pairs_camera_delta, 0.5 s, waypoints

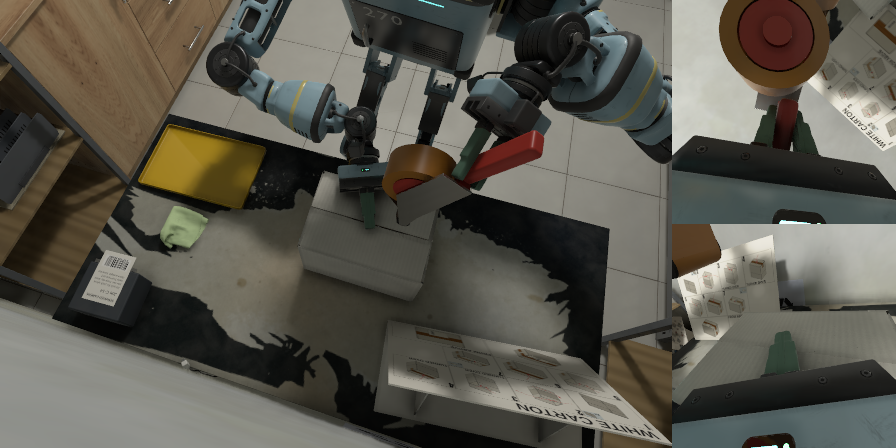R 69 -2 882, 8 99 -15, -100 8 -1, 0. L 188 -68 603, -50 86 10, 82 43 37, 22. Base. Camera 1727, -2 -40 -92

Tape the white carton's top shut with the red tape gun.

R: position x=-4 y=+6 z=+9 rotation rx=+1.5 ry=+0.0 rz=+0.6 | L: position x=-140 y=-37 z=+29 rotation rx=-4.2 ry=+11.8 rz=-5.1 grip=-22 | base forward=+0 left=+0 turn_left=+0.0
